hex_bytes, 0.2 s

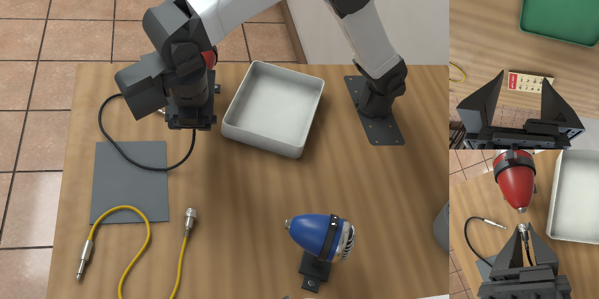R 2 587 673, 8 88 46, 100 -7 -4, 18. L 84 551 110, 1 100 3, 12 2 -99, 75. Camera 663, 7 74 67, 100 -9 0

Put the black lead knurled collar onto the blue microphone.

7F381C7F27A08077D9E52800800800800800800000
